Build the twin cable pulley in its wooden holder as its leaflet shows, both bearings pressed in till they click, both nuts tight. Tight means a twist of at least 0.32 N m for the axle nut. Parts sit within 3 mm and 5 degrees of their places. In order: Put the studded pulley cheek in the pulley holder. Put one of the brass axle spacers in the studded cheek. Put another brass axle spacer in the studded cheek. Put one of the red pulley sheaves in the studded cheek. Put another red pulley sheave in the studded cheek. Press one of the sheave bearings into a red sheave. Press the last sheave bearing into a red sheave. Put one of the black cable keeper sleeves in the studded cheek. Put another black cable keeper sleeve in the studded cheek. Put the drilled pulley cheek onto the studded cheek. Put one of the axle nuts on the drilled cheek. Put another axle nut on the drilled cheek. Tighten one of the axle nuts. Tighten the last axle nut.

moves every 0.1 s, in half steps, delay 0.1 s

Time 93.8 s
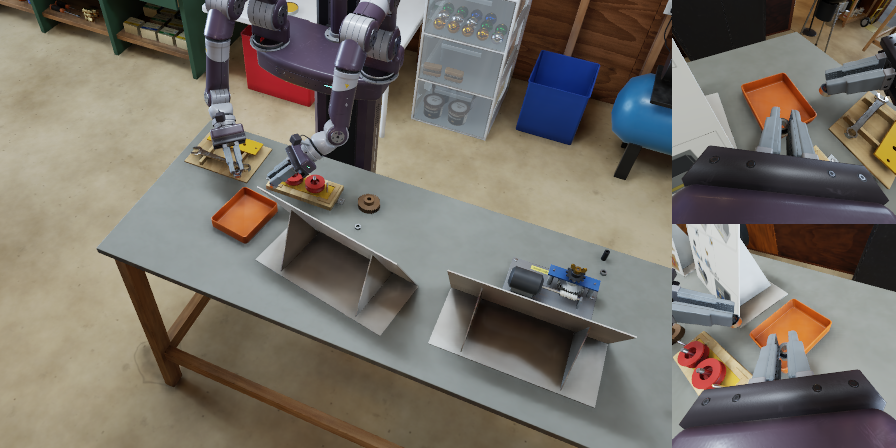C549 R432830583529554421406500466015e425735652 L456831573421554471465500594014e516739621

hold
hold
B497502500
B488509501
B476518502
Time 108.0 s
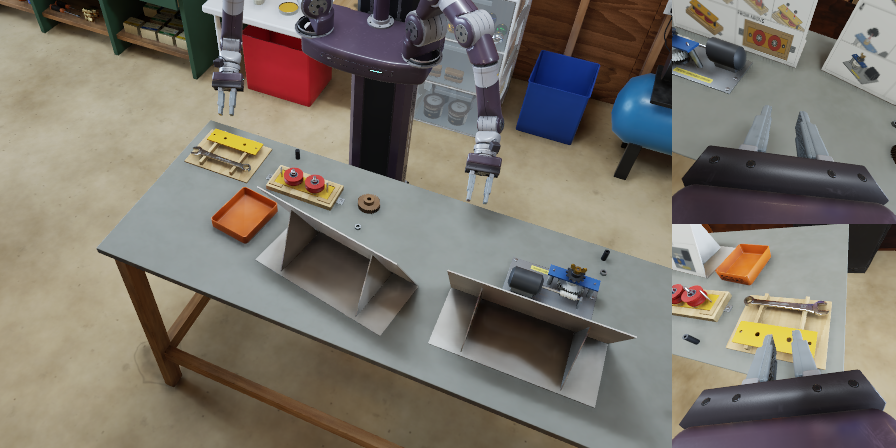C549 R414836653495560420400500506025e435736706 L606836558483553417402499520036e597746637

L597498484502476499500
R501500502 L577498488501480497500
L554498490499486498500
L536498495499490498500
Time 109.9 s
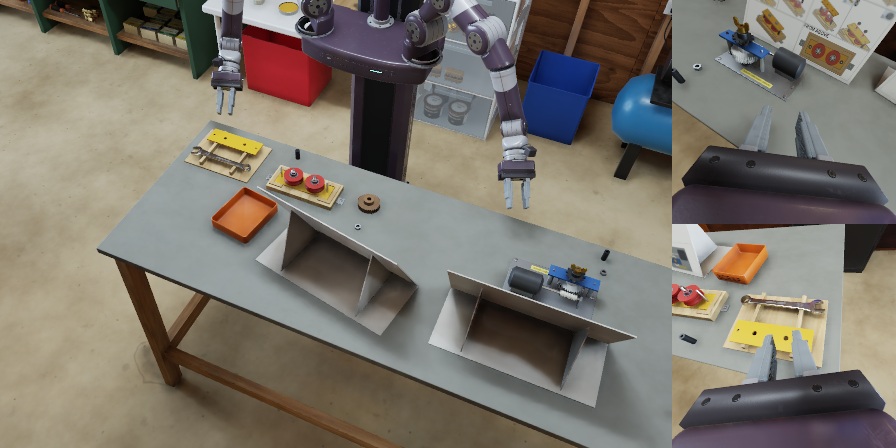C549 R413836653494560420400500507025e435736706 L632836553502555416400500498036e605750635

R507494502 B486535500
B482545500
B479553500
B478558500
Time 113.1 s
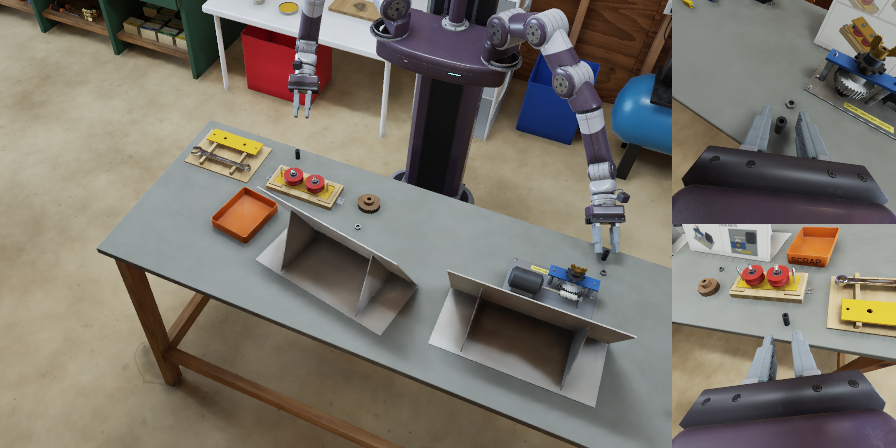C549 R475836650494560420400500507025e497736703 L693853527501554416400500499036e667773618

hold
hold
R501498502500500500511 L501498502500500500464
hold
hold
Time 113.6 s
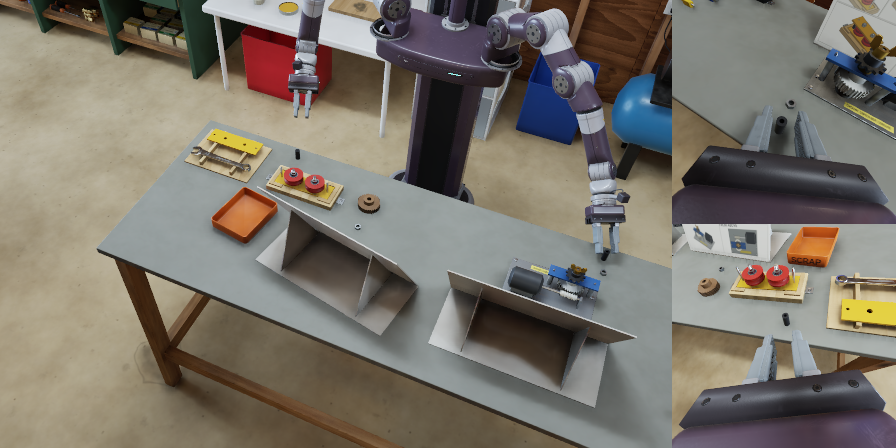C549 R475836650494560420400500507030e497736703 L693853527501554416400500499018e667773618

R499500503
R498506488 L499486503
R496516463 L499466503
R493526436 L501454502
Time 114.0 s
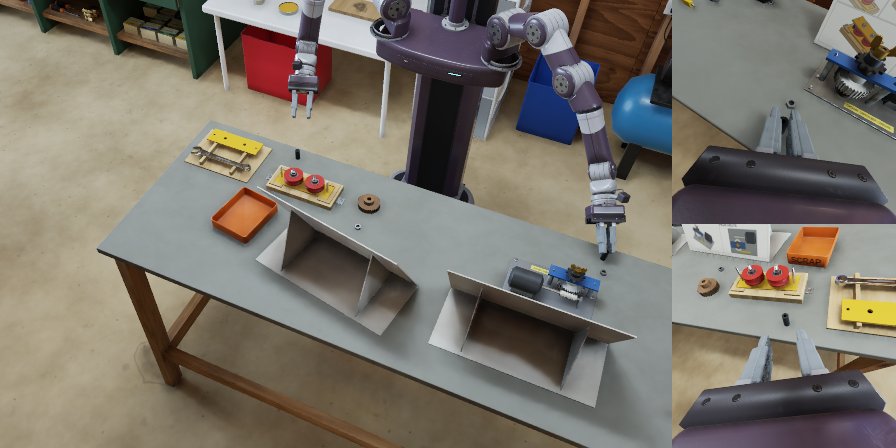C549 R475837649494560420400500507036e497736702 L693852527501555416400500499014e667772618

R488534419 L500454500
R489538421 L498464501
R493540438 L499472503
R498536460498500501500 L501478502
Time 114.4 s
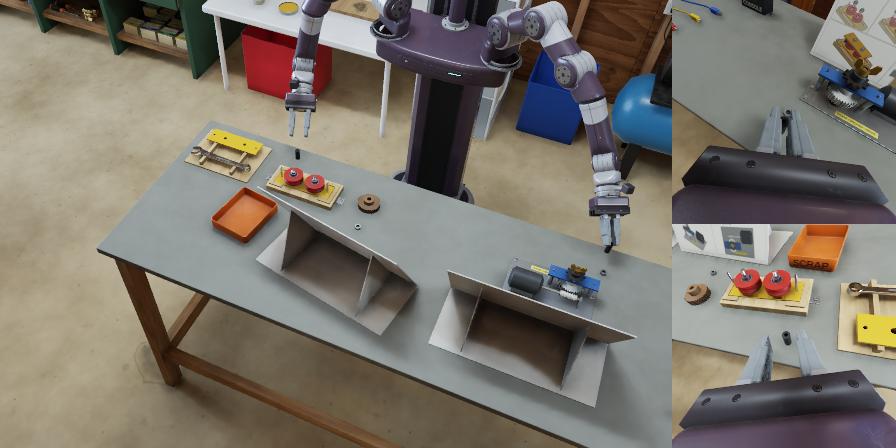C549 R473844633494560420400500507036e496744691 L693844527501555416400500498014e667764619

R499530481 L501482502
R499522492
R499516496 L499494503
R497508499
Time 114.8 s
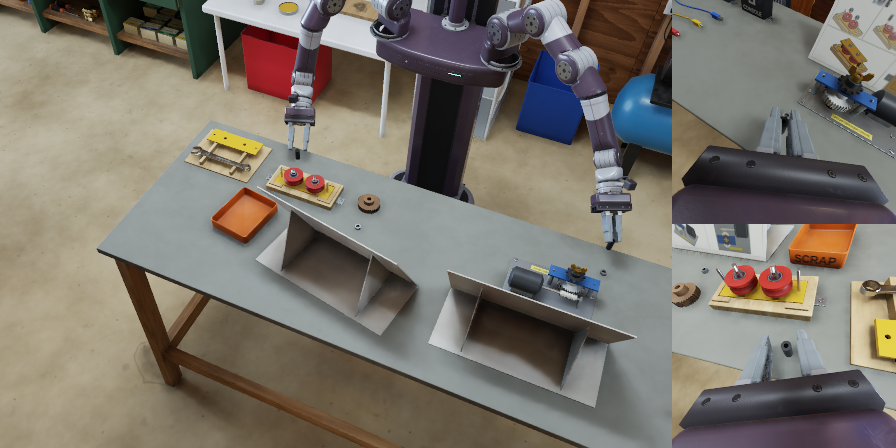C549 R473851627495560420400500507036e495752686 L693840527501555416400500499014e667761619

hold
R501500502
hold
hold
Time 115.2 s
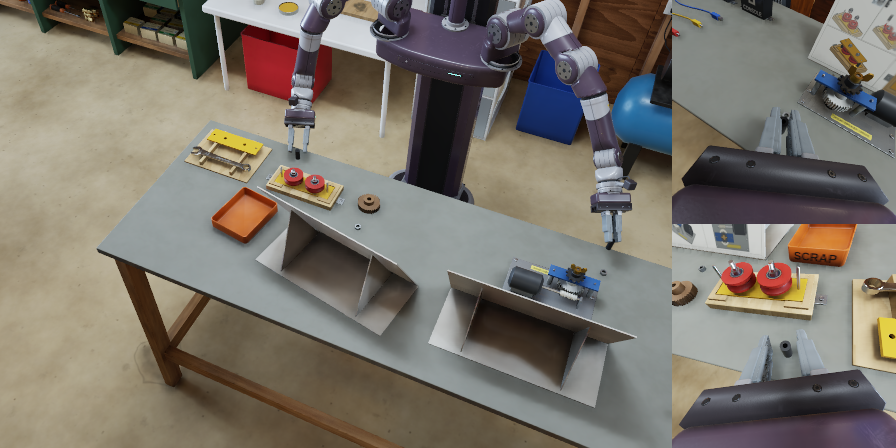C549 R473852626494560420400500507036e495753686 L693840527501555416400500499014e667761619

hold
R499498503500500500464
hold
hold
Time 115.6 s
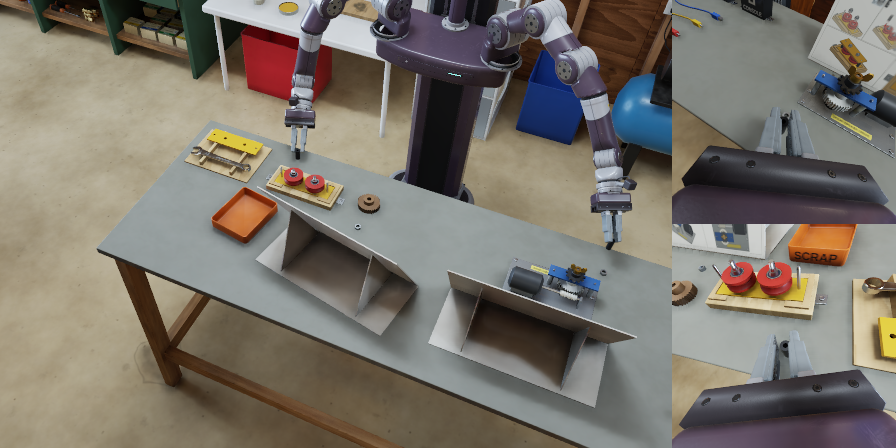C549 R473852626494560420400500507014e495753686 L693840527501555416400500499014e667761619

hold
R500484500 L486496508500506500500
R498458501 L457494516500518500500
R509438496499494498500 L427490528500532500500
R527432486499482498500 L402490535500542500500
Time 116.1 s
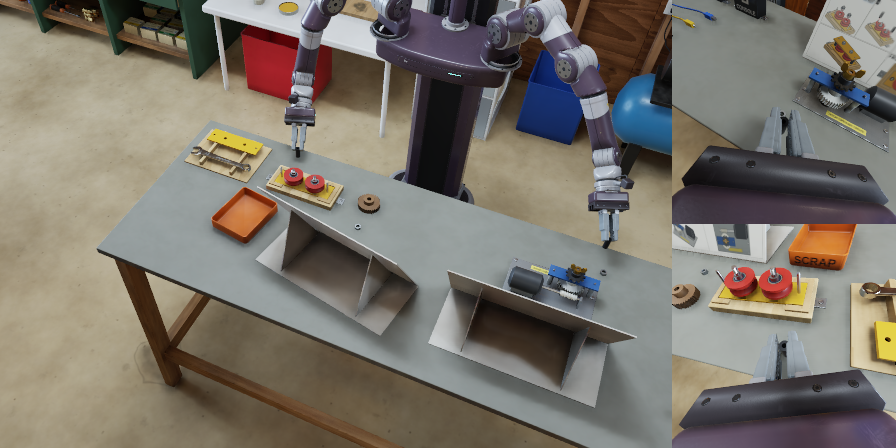C549 R473848626494560420400499507014e496749686 L689840528497555416400500504014e666760619

R547440471500468500500 L384488543500550500500
R567454457500454500500 L374488546500556500500
R579464450499446498500 L371488549501558502500
R584466451499444498500 L371488549501558502500
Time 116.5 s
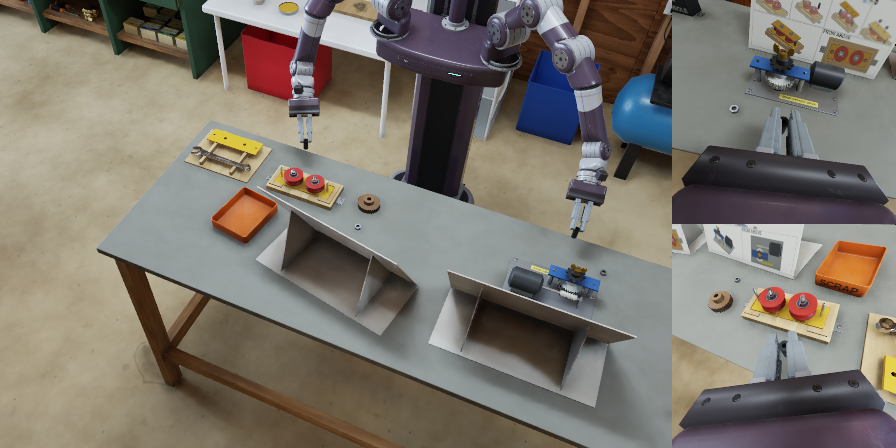C549 R482836620510560421401499486014e499740684 L666838536470555422407501537014e662754621

R585466452499442498500 L372488551501558502500
R583466455499442498500 L373488555501558502500
R579468459499444498500 L374488557501558502500
R573468461499450498500 L374488557501558502500
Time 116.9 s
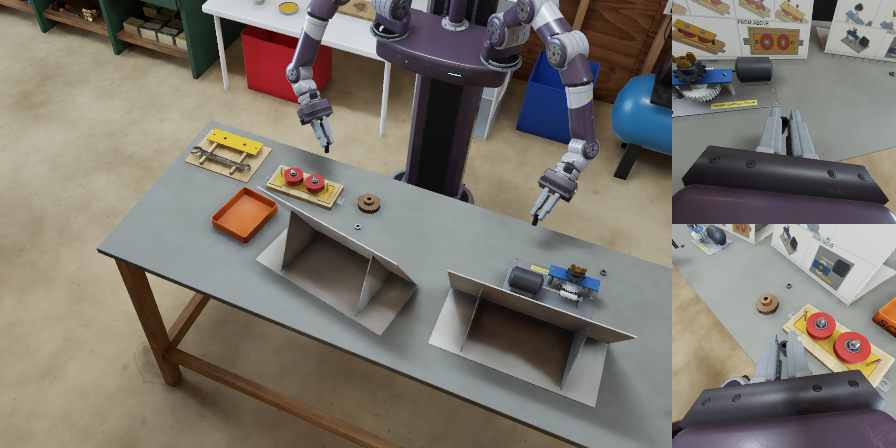C549 R499829610542560432415500448014e502737676 L639836546441555441429501571014e657749620

R562472467499456498500 L374488557501558502500
R553478475499464498500 L378486556500556500500
R540484482499472498500 L379486557498556501500
R527488487497480499500 L381486559501556502500
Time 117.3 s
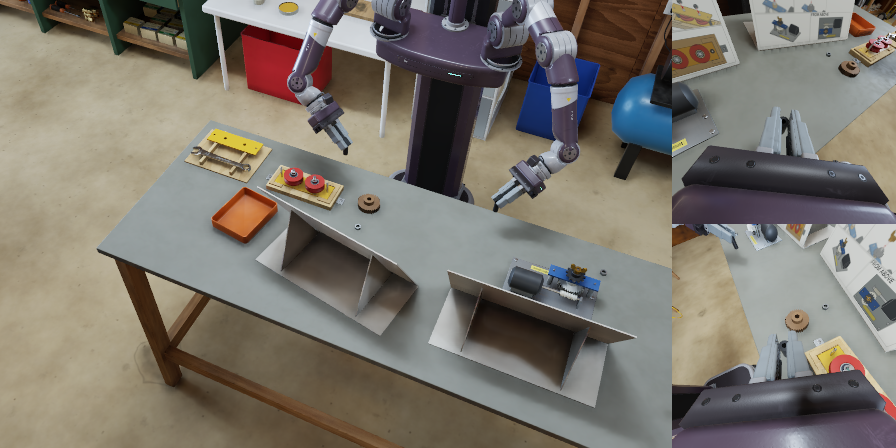C549 R513824602561560449435501424014e505738668 L613833557422555469463500593014e647747617

R515492494497488499500 L385488557501554502500
R506494498 L396488553501550502500
L411488547501544502500
R501498504500500500500 L429490538500536500500
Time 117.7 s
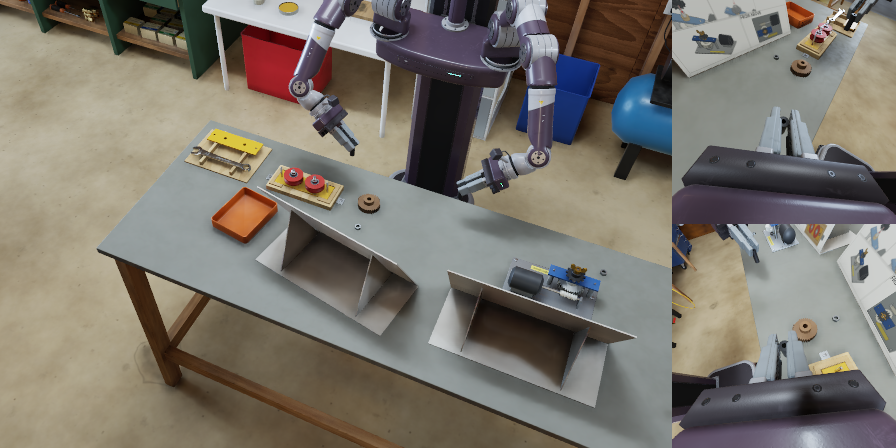C549 R517822600567559454443500418014e506739665 L589831568416555501501500600014e635748613

R501498504 L447492529500528500500
L461494521500520500500
L477496513499512503500
L490498508
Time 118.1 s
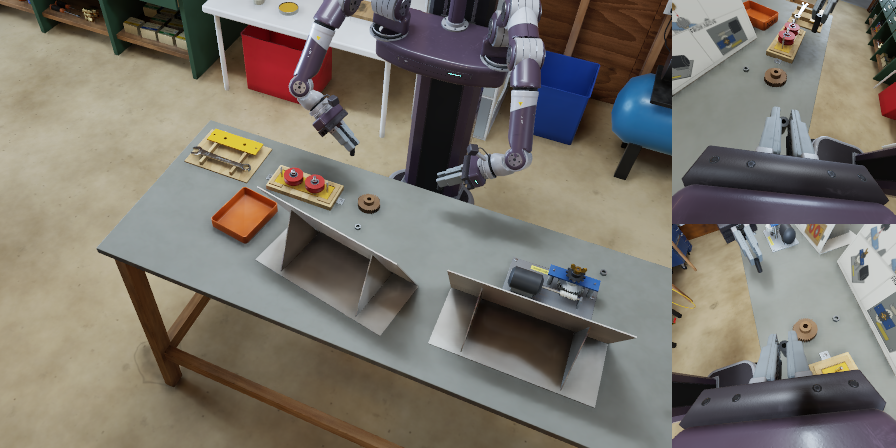C549 R517822600567559454443500418014e506739665 L576830574419555519523500597014e627749612

L499498503500500500500
hold
hold
hold
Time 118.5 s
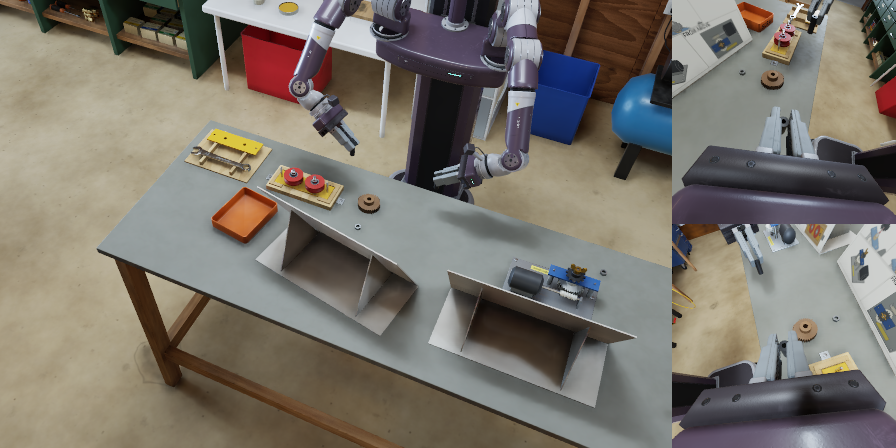C549 R517822600567559454443500418014e506739665 L575830575419554521524500597014e626749612

B502494500
B506482500
B511469500
B515459500
B518450500
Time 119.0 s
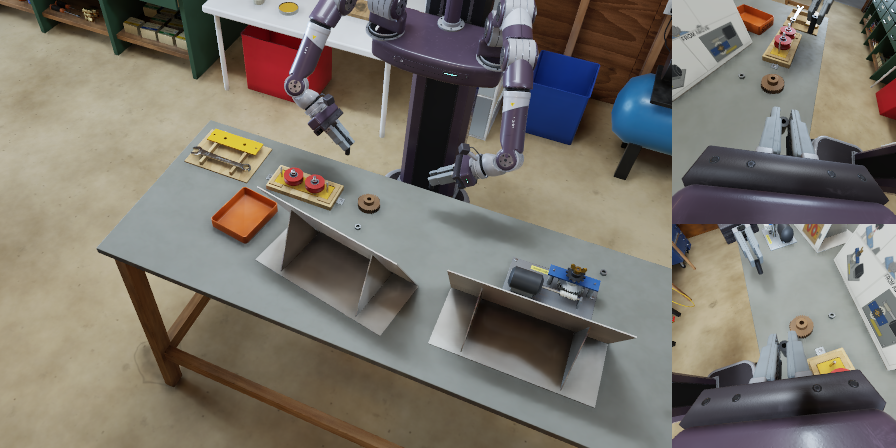C549 R511822601566559454443500418014e499739666 L569830575418554520524500597014e619749612

B520444500
B521441500
B521441500
B520444500
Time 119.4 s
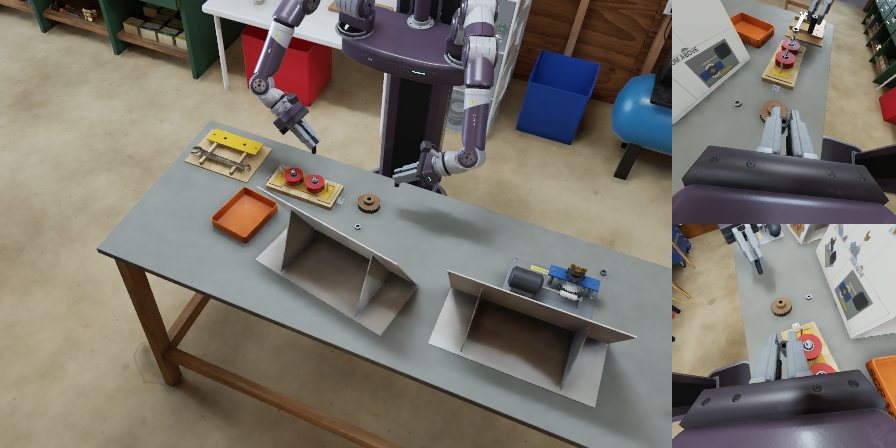C549 R485822603567559454443500418014e474739668 L543830577419555521524500597014e594749614

B518449499
B515458499
B511469500
B507481500
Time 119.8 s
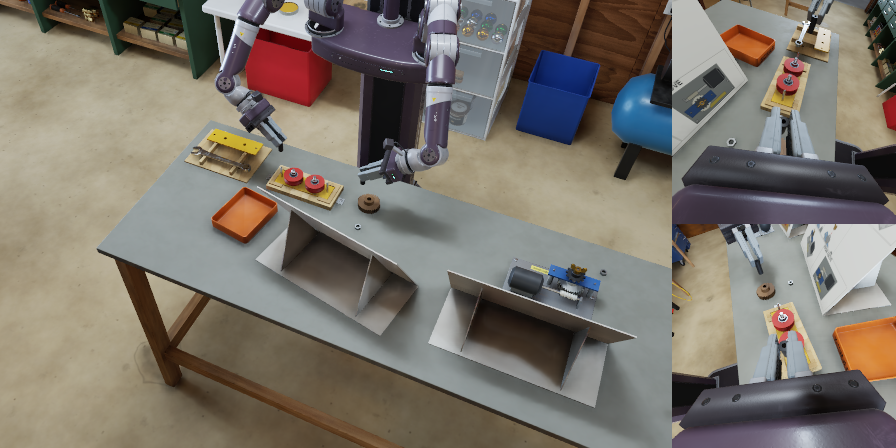C549 R461822605567559454443500418014e451739670 L519830579419555521525500597014e571749616

hold
hold
hold
hold
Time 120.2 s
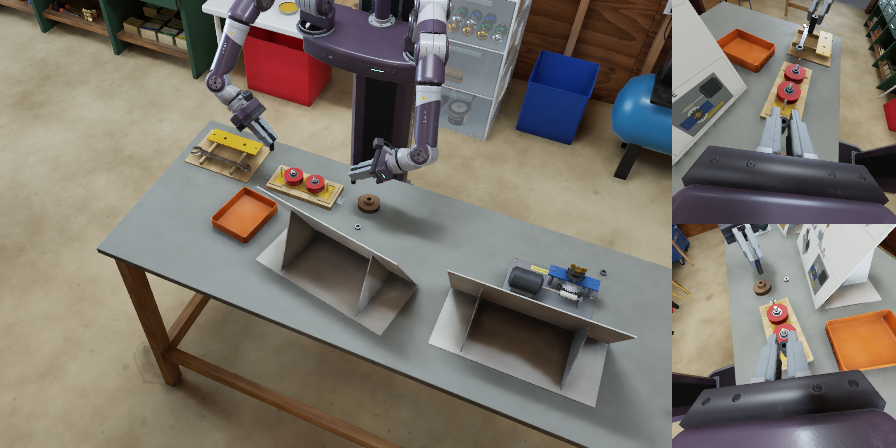C549 R457822605567559454443500418014e447738670 L515830579419554521525500597014e567749616

hold
hold
hold
hold
